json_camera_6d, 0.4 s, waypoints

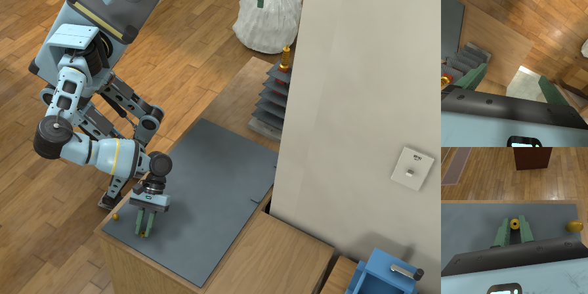R -231 252 1580, -23 97 4, -96 -23 17, 20. L 151 -520 1805, -2 66 75, 29 -72 64, 110. Base. Camera 2143, 2 -66 -75
{"right": {"position": [-0.231, 0.252, 1.580], "rotation": [-0.177, -0.002, -0.984, -0.958, -0.229, 0.172], "gripper": 0.020}, "left": {"position": [0.151, -0.520, 1.805], "rotation": [-0.957, -0.230, 0.174, 0.288, -0.716, 0.636], "gripper": 0.110}, "base": [0.000, 0.000, 0.000]}

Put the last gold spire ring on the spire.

{"right": {"position": [-0.231, 0.241, 1.570], "rotation": [-0.181, 0.005, -0.983, -0.958, -0.226, 0.175], "gripper": 0.010}, "left": {"position": [0.151, -0.520, 1.805], "rotation": [-0.957, -0.230, 0.174, 0.288, -0.717, 0.635], "gripper": 0.110}, "base": [0.000, 0.000, 0.000]}
